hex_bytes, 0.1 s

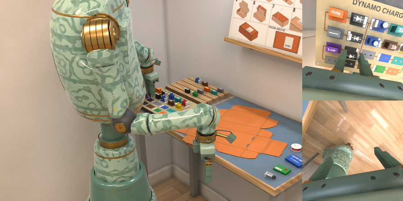R 136 869 1244, 0 100 0, -2 0 -100, 110. L -60 887 1951, 8 100 5, 59 -1 -81, 31. Base. Camera 927, -3 43 90, 100 7 0

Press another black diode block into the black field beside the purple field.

800800800800800800000800800800800800800FE2800800800
